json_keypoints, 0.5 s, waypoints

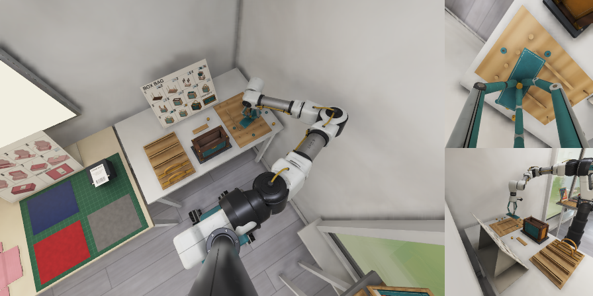R 471 -495 94, 0 -8 -100, 98 20 -1, 11, tips 0 -11 200, 11 6 201, -10 6 200. Base. Camera 29 -40 1133, 31 -18 -93, -50 -87 0
{"arm": {"points": [470.6, -485.7, 213.5, 455.8, -498.0, 94.1, 485.7, -491.7, 93.6], "thumb": [0.0, -10.7, 200.0], "index": [11.0, 6.5, 200.6], "middle": [-9.6, 6.4, 200.2]}, "base": [0.0, 0.0, 0.000]}

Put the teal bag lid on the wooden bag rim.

{"arm": {"points": [460.1, -341.4, 316.5, 449.3, -346.0, 196.6, 469.2, -344.2, 196.4], "thumb": [0.0, -0.3, 196.4], "index": [2.6, -1.9, 196.7], "middle": [-1.0, -0.5, 196.4]}, "base": [-0.2, 0.1, 0.000]}
